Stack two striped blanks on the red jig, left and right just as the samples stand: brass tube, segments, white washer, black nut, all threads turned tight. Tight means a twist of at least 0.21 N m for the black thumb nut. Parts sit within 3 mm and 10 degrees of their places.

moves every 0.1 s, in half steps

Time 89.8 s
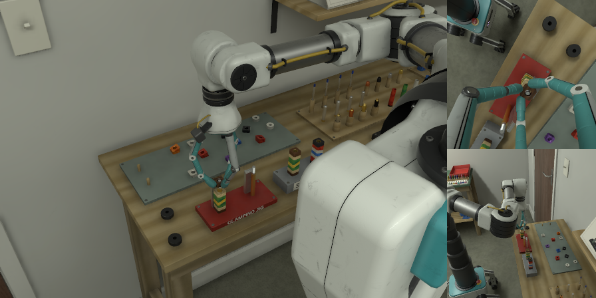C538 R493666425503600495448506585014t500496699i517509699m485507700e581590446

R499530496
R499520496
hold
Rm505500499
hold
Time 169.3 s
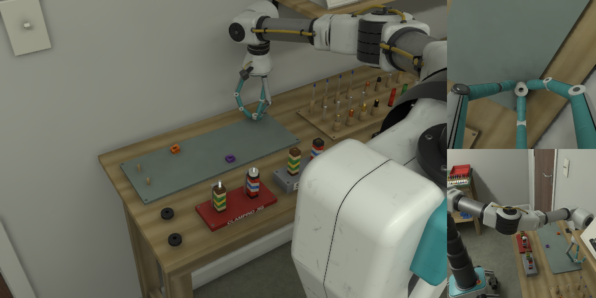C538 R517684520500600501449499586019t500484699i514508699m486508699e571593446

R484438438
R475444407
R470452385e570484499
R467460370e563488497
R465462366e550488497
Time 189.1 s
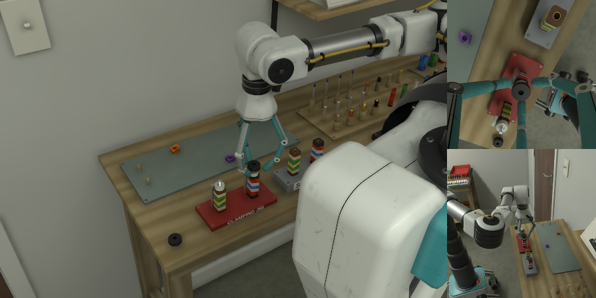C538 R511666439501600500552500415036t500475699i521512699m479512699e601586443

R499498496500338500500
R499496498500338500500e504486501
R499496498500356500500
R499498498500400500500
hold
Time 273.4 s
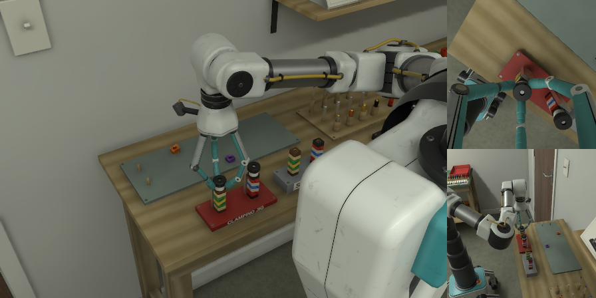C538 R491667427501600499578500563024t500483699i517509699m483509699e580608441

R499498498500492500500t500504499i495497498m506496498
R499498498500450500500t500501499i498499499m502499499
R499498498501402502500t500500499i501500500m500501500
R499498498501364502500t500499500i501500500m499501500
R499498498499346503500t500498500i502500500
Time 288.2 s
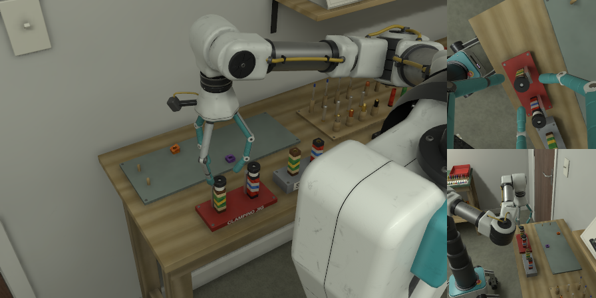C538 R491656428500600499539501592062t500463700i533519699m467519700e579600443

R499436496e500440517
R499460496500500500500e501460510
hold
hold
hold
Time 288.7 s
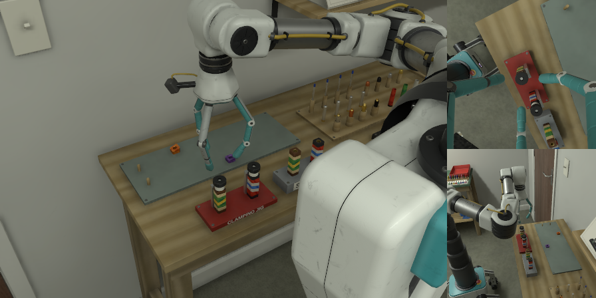C538 R490648427500600499539501592062t500463700i533519699m467519700e579592446

hold
hold
hold
hold
hold
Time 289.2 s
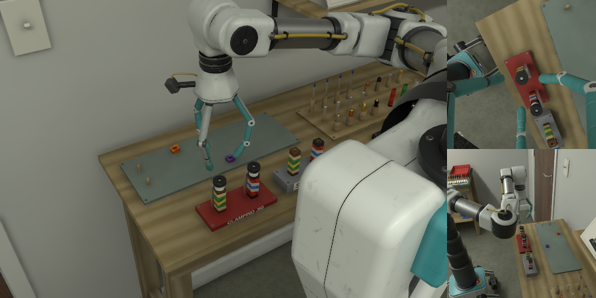C538 R490648427500600499539501592062t500463700i533519699m467519700e579592446

hold
hold
hold
hold
hold
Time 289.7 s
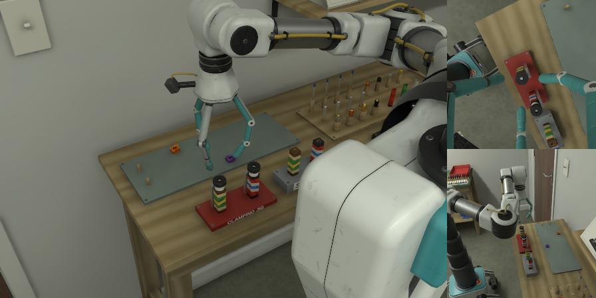C538 R490648427500600499539501592062t500463700i533519699m467519700e579592446

done
